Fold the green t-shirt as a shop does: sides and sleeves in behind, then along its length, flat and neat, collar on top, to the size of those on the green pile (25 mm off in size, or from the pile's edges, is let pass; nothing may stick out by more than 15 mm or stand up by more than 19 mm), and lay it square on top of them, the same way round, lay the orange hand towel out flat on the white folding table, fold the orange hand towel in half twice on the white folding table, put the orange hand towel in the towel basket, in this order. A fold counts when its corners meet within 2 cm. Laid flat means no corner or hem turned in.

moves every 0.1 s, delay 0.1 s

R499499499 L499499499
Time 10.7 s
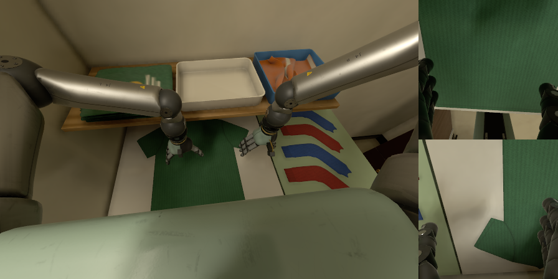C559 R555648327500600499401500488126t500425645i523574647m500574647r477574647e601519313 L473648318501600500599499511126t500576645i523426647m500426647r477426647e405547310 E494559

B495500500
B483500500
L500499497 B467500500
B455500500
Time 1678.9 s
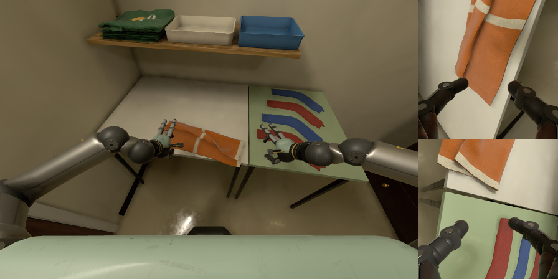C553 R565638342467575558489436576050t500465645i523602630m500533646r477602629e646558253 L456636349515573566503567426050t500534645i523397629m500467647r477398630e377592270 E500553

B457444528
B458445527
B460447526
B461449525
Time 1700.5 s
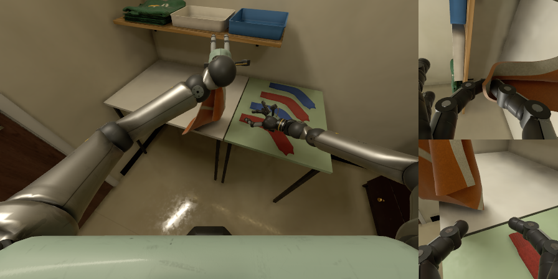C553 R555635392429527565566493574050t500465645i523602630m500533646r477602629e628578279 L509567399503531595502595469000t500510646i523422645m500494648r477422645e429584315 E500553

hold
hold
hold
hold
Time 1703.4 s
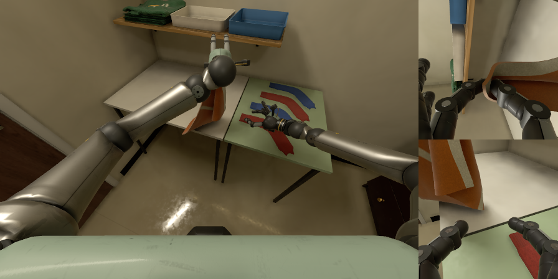C553 R555635392429527565566493574050t500465645i523602630m500533646r477602629e628578279 L509567399503531595502595469000t500510646i523422645m500494648r477422645e429584315 E500553

hold
Le499492503
hold
Le501490504
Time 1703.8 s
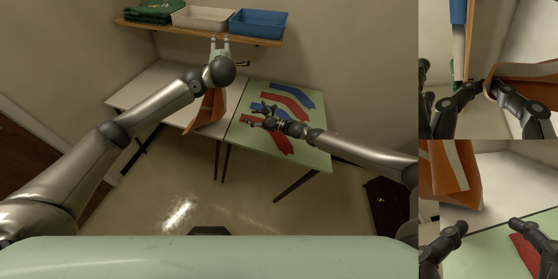C553 R555635392429527565566493574050t500465645i523602630m500533646r477602629e628578279 L509567399503530595502595470000t500510646i523422645m500494648r477422645e428582316 E500553

Le502488504
Le502487505
Le504487504
Le504485505
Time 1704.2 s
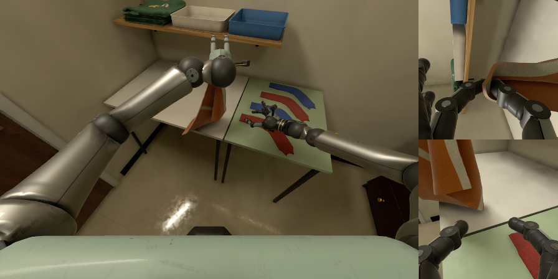C553 R555636392429527565566493574050t500465645i523602630m500533646r477602629e628578279 L509567399503530595502595470000t500510646i523422645m500494648r477422645e428577317 E500553

L498498499e504483505
Le504481505
Le504477506
Le504476505
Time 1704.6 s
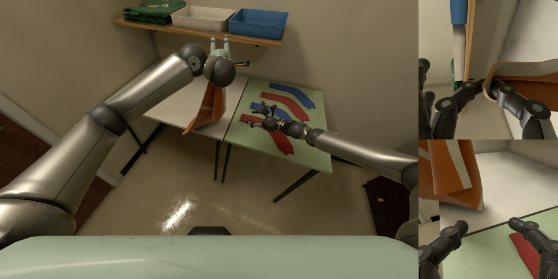C553 R555636392429527565566493574050t500465645i523602630m500533646r477602629e628578279 L509567399503530595502595470000t500510646i523422645m500494648r477422645e429570319 E500553

hold
hold
hold
hold
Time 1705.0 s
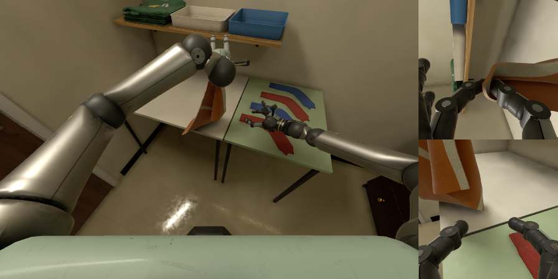C553 R555635392429527565566493574050t500465645i523602630m500533646r477602629e628578279 L509567399503530595502595469000t500510646i523422645m500494648r477422645e430565320 E500553

R497498498500498500500t500497500m500503500 L497498498500502500500
R495498498500496501500 L495497497500505500500e483486501
R494498498500496501500 L494497497500507500500
R493498498500496501500 L494497497500508500500
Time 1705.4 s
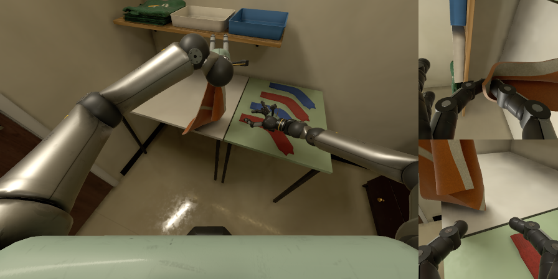C553 R554635391427527563564494577054t500464645i523602630m500535646r477602629e627578280 L508566399508530595501595469000t500510646i523422645m500494648r477422645e425561320 E500553

R493498497500495501500 L494497497500509499500
R493498498500495501500 L494496496500509499500
R493498498500495501500 L494496496500510500500
R493497498500495501500 L494497496500510500500
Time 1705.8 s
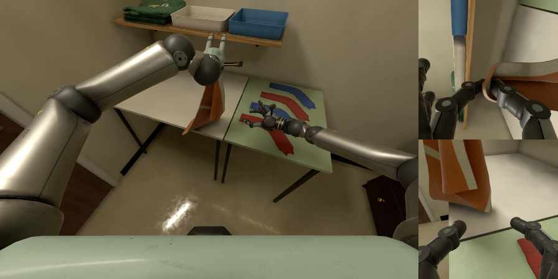C553 R551635391422525558558495581055t500463645i523602630m500536646r477602629e626579282 L507566398520530593497595470000t500510646i523422645m500494648r477422645e414557318 E500553

R493497498500495501500 L493497496500510500500
R492497498501494501500 L494496496500511500500e476494491
R492498497501494501500 L494496497500511500500e479495490
R493498498500495501500 L494496497500510499500e480497491
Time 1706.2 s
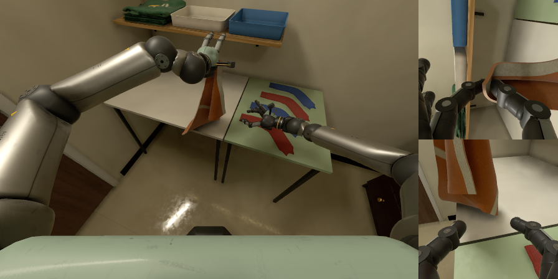C553 R548634390418524552552495585055t500463645i523602630m500536646r477602629e624579284 L505565397532531590493595470000t500510646i523422645m500494648r477422645e406555315 E500553

R493498498500495501500 L494498497499510499500e483500491
R493497498500495501500 L494497497500510500500
R493498497500495501500 L494498498500509500500
R494498498500495501500 L495498498500508500500
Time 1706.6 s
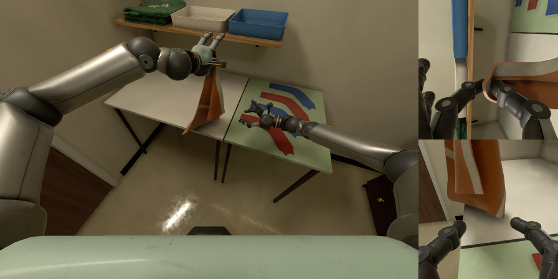C553 R545634389413522545545496589055t500463645i523602630m500536646r477602629e622579287 L503564396546531583488595472000t500510646i523422645m500494648r477422645e397555310 E500553

R494498498500496501500 L495497497500508500500
R495498498500496501500 L496497497500507500500
R497498498
L498498499
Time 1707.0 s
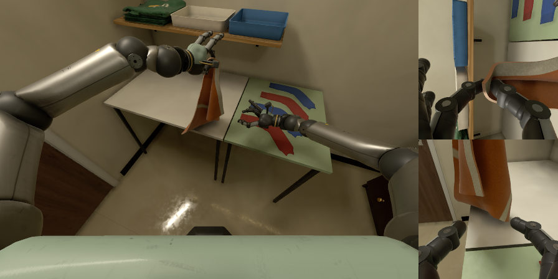C553 R544633389411521540540497592055t500463645i523602630m500536646r477602629e620580289 L502563396554531578485595473000t500510646i523422645m500494648r477422645e394555308 E500553

hold
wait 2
R499499499
hold
hold
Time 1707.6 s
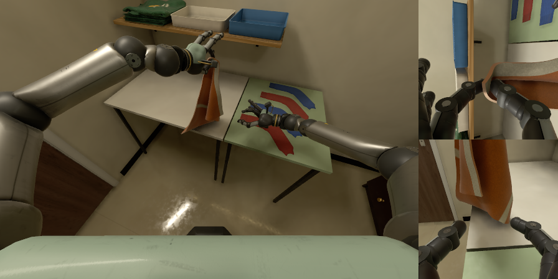C553 R543633389410521539539497592055t500463645i523602630m500536646r477602629e620580289 L502563396555531578485595473000t500510646i523422645m500494648r477422645e393555308 E500553

hold
hold
hold
hold
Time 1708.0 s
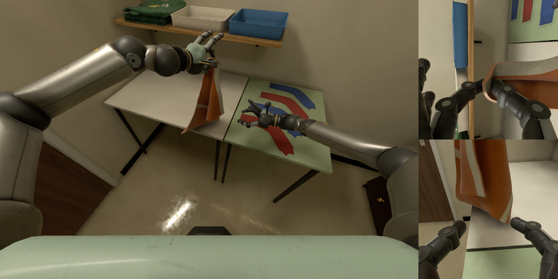C553 R543633389410521539539497592055t500463645i523602630m500536646r477602629e620580289 L502563396555531578485595473000t500510646i523422645m500494648r477422645e393555308 E500553

hold
hold
hold
hold
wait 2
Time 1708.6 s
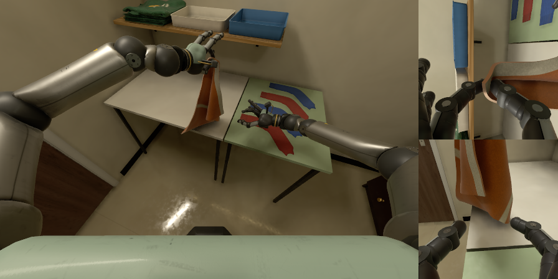C553 R543633389410521539539497592055t500463645i523602630m500536646r477602629e620580289 L502563396555531578485595473000t500510646i523422645m500494648r477422645e393555308 E500553

hold
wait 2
R495498501500498500500t500502500m500498500
R491498504501496500500t500505500m500495500
R488498505501495499500
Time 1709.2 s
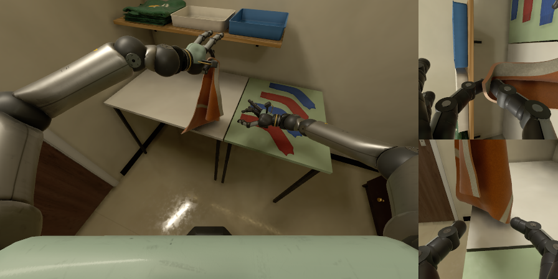C553 R542633390409521537537497593054t500463645i523602630m500535646r477602629e618580291 L502563396555531578485595473000t500510646i523422645m500494648r477422645e393555308 E500553

R489498505500495499500t500501500m500499500
R488497505500495500500t500508499i500499501m500488498r500498502
R487498504500494500500t500501500i500500499m500499500r500501500
R486497505500494500500t500506499i500499500m500492499r500499501
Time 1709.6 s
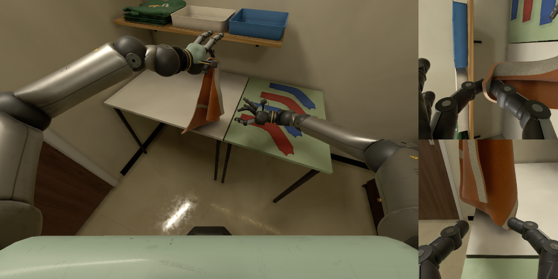C553 R538633392407521531531497595046t500467645i523602630m500531646r477602629e614580295 L502563396555531578485595473000t500510646i523422645m500494648r477422645e393555308 E500553

R486497505500494500500t500499500i500501499m500503501r500501500
R485499505500493500500i500504496
R485498505501493499500i500504496
R485498504501494499500i500504496
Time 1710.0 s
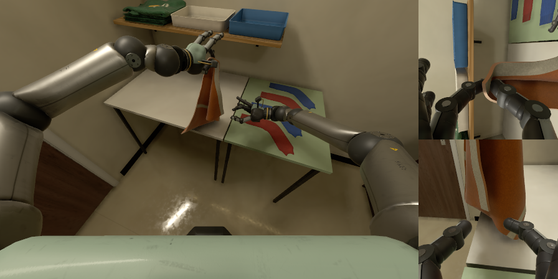C553 R532633394405521522522497598041t500469644i523599632m500528646r477601630e606580302 L502563396555531578485595473000t500510646i523422645m500494648r477422645e393555308 E500553

R486498503500495500500i500502498
R485499501500495500500 L500499498
R485499499500496500500
R485499497500496500500
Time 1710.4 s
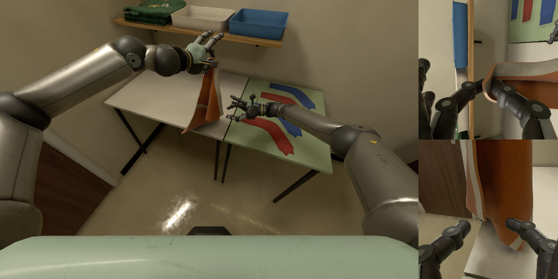C553 R525632396403521513512496599043t500469644i523599632m500529647r477602629e595580308 L502563396555531578485595473000t500510646i523422645m500494648r477422645e393555308 E500553

R486499495500496500500
R487498495500497500500i500503498
R488498495500497500500
R493499496i500504496
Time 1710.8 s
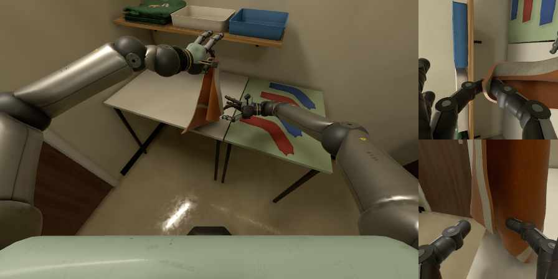C553 R520632395403521508508496600043t500469644i523599633m500529647r477603629e592580310 L502563396555531578485595473000t500510646i523422645m500494648r477422645e393555308 E500553

hold
Ri500502498
R500498498
hold
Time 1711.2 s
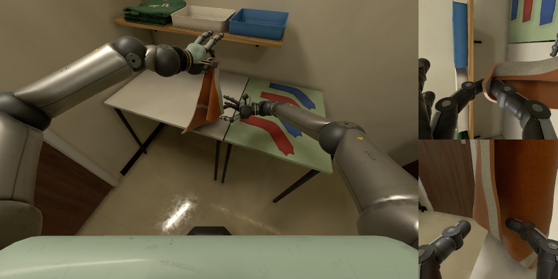C553 R518633394402521507506496600043t500469644i523602629m500529647r477603629e591580310 L502563396555531578485595473000t500510646i523422645m500494648r477422645e393555308 E500553

hold
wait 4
R498499499t500503500m500496500
R497500499t500504500m500495500
R497500499m500495500
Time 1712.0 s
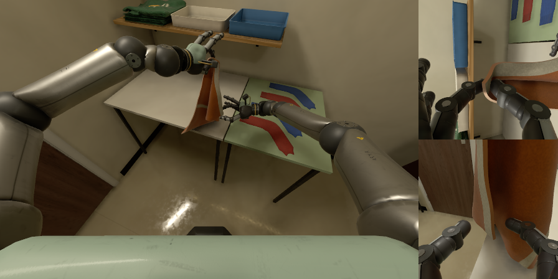C553 R518633394402521507506496600041t500469644i523603629m500528647r477603629e590580311 L502563396555531578485595473000t500510646i523422645m500494648r477422645e393555308 E500553

R498500499t500504500m500495500
R497499498t500504500m500495500
R497499498t500504500m500495500
Rt500504501m500495500
